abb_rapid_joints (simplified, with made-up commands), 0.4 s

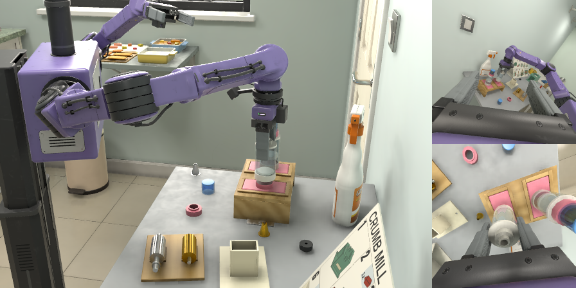R joints 125 54 61 90 74 110 -156, 538 -318 168, 1 -1 -100, 47 88 0, 50. L joints 158 99 60 141 125 41 -16, 367 146 403, 45 -89 -7, -86 -46 21, 94. Torso joints 753. Base. Camera 264 -1373 662, 13 91 -40, 99 -15 0
T_ROB_R: MoveAbsJ [124.7,53.8,61.2,89.8,73.6,110.1,-156.5], v10, fine, tool0;
T_ROB_R: g_MoveTo 50.4;
T_ROB_L: MoveAbsJ [158.2,99.3,60.0,141.0,125.0,41.3,-15.6], v10, fine, tool0;
T_ROB_L: g_MoveTo 94.0;
Set_torso [753.1];
Set_base [0.0,0.0,0.0];

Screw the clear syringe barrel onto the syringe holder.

T_ROB_R: MoveAbsJ [122.9,54.7,61.2,91.2,73.5,107.4,-154.6], v50, fine, tool0;
T_ROB_R: g_MoveTo 47.4;
T_ROB_L: MoveAbsJ [158.2,99.3,60.0,141.0,124.9,41.4,-15.6], v10, fine, tool0;
Set_base [0.1,0.0,0.0];
